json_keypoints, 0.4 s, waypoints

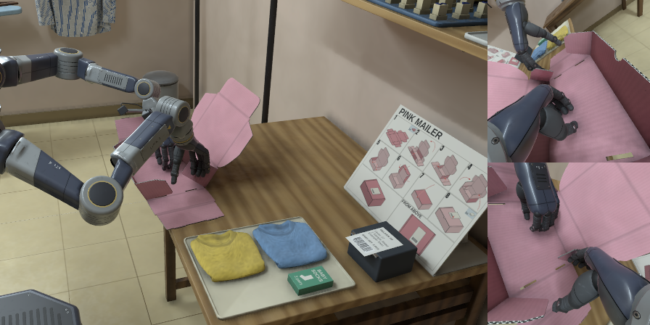R 578 -123 852, -16 -13 -98, 78 59 -21, 87, tips 15 -4 125, 21 98 125, 4 98 125, -12 99 122, -27 98 106. L 558 57 798, 0 0 -100, -25 97 0, 22, tips 15 -29 124, 21 -66 126, 4 -66 125, -13 -66 121, -28 -68 109. Base. Camera 223 -1327 1596, 36 80 -49, 92 -38 5
{"right": {"points": [597.3, -107.3, 969.2, 535.9, -154.5, 863.1, 619.4, -91.7, 840.7], "thumb": [15.5, -4.1, 124.7], "index": [21.4, 97.6, 125.5], "middle": [4.1, 97.9, 125.2], "ring": [-12.2, 99.1, 121.8], "little": [-27.2, 97.5, 105.8]}, "left": {"points": [558.2, 57.2, 917.7, 552.4, 77.1, 797.6, 563.0, 36.5, 797.7], "thumb": [15.0, -28.8, 124.4], "index": [20.9, -66.0, 125.5], "middle": [3.6, -65.6, 125.1], "ring": [-12.6, -66.3, 121.3], "little": [-27.9, -68.5, 109.4]}, "base": [0.0, 0.0, 0.000]}

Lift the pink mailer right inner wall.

{"right": {"points": [590.4, -177.2, 973.7, 528.6, -224.0, 867.7, 612.3, -161.1, 845.2], "thumb": [16.0, -3.3, 124.5], "index": [20.8, 98.4, 125.0], "ring": [-12.3, 99.0, 121.8], "little": [-27.4, 99.0, 105.6]}, "left": {"points": [557.7, 57.2, 910.9, 551.1, 80.1, 791.0, 563.0, 34.1, 790.9], "thumb": [14.2, -24.6, 124.6], "index": [21.0, -68.2, 126.1], "ring": [-12.6, -66.3, 121.2], "little": [-27.8, -68.3, 109.4]}, "base": [0.2, -0.1, 0.000]}
